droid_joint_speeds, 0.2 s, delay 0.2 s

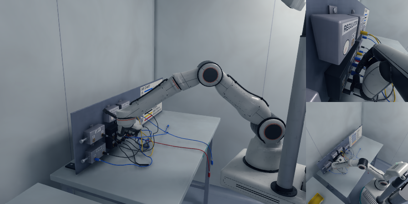R joints -36 43 82 -83 77 129, 747 240 936, 48 -3 -88, 26 -95 17, 0, tips 25 52 154, 26 78 157, 9 64 89, -14 61 79, -32 60 72. Torso joints 517. Base. Camera -176 1068 1471, 62 -74 -26, -76 -64 1

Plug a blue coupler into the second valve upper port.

[0.00, 0.02, -0.04, 0.00, 0.01, -0.03, 1.00, 0.000, 0.000, 0.000, 0.000, 0.000, 0.000, 0.000, 0.000, 0.000, 0.000, 0.000, 0.000, 0.000, 0.000, 0.000, 0.000, 0.000, 0.000, 0.00]
